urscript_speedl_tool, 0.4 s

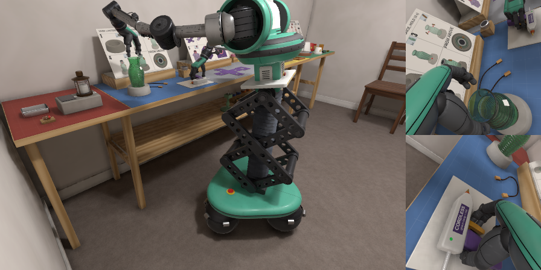R -29 378 1446, 1 100 0, -82 1 -57, 49, tips 15 15 124, 23 79 125, 6 79 125, -10 40 59, -21 40 54. L -365 179 1214, -1 100 0, -25 0 -97, 73, tips 15 -2 124, 24 -90 125, 7 -90 125, -10 -40 61, -22 -40 55. Base. Camera 1151, 0 49 87, 100 0 0

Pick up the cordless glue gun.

speedl(in_tool([0.000, 0.000, 0.000, 0.00, 0.00, 0.00]), a=5) # right
rq_move(165) # right
set_thumb([0.000, 0.000, 0.000]) # right
set_index([0.000, 0.000, 0.000]) # right
set_middle([0.000, 0.000, 0.000]) # right
set_ring([0.000, 0.004, -0.003]) # right
set_little([-0.001, 0.004, -0.007]) # right
speedl(in_tool([0.000, -0.001, -0.028, 0.00, 0.00, 0.00]), a=5) # left
rq_move(63) # left
set_thumb([-0.002, 0.000, 0.000]) # left
set_index([0.000, 0.000, 0.000]) # left
set_middle([0.000, 0.000, 0.000]) # left
set_ring([0.000, 0.000, 0.010]) # left
set_little([0.001, 0.002, 0.005]) # left
set_base([0.000, 0.000, 0.000])
